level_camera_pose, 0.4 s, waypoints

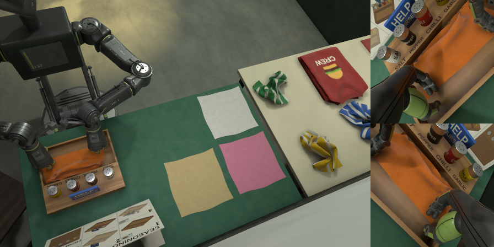R -463 1185 387, -20 94 28, 52 35 -78, 18, tips 15 30 124, 23 62 125, 6 63 125, -10 40 66, -21 39 59. L -274 1184 464, -6 94 34, -17 -35 92, 18, tips 15 -30 124, 23 -63 125, 6 -63 126, -10 -40 66, -21 -39 59. Base. Camera 1216, 10 89 44, 99 -11 0
R384796347480594528552535422018t500500500i500500500m500500500r500500500l500500500 L432796366494594534483465592018t500500500i500500500m500500500r500500500l500500500 B500500500

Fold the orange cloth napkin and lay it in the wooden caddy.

R384797347480594529552535422019i501504501m500500501r500500501l501500500 L432797366494594534483465592019i501499500m500499499r500501500
